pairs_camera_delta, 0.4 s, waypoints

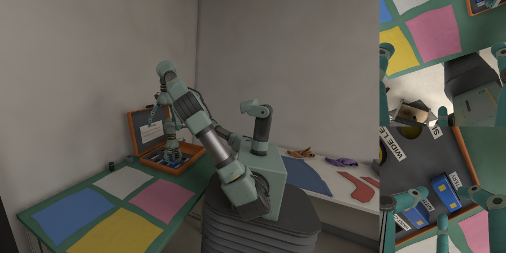R -108 223 1158, 5 97 23, 5 22 -97, 49, tips 0 -33 147, 28 16 147, -28 16 146. L -111 -18 844, -3 96 28, 32 -26 91, 142, tips 0 82 147, 71 -41 147, -71 -41 147. Base. Camera 622, 4 -96 -28

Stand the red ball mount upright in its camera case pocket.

R: position x=+52 y=-39 z=+13 rotation rx=+0.4 ry=-9.0 rz=-1.4 grip=+1 thumb thumb_x=+0 thumb_y=+0 thumb_z=+0 index index_x=+0 index_y=+0 index_z=+0 middle middle_x=+0 middle_y=+0 middle_z=+0 | L: position x=+0 y=+0 z=+0 | base forward=+0 left=+0 turn_left=+0.0
